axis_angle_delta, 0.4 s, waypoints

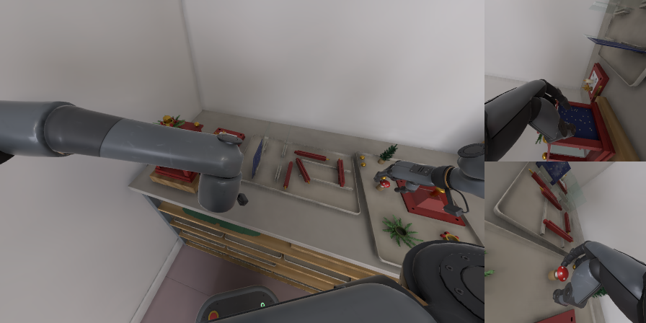R 369 -592 44, 23 -25 -94, 86 50 8, 29, tips 17 15 123, 26 77 125, 6 44 74, -13 40 66. L 497 33 163, 56 50 -66, -82 45 -35, 17, tips 17 -23 124, 25 -69 125, 6 -44 75, -13 -40 67. Base. Camera 129 -15 516, 68 -13 -72, -18 -98 0

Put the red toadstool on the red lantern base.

right position: 0.4 0.4 0.0; gripper: 2.9; thumb: 0.0 0.0 0.0; index: 0.0 0.0 0.0; middle: 0.0 0.0 -0.1; ring: 0.0 0.0 0.0
left gripper: 1.7; thumb: 0.0 0.0 -0.1; index: 0.0 0.0 0.0; middle: 0.0 0.0 0.0; ring: 0.0 0.1 0.0
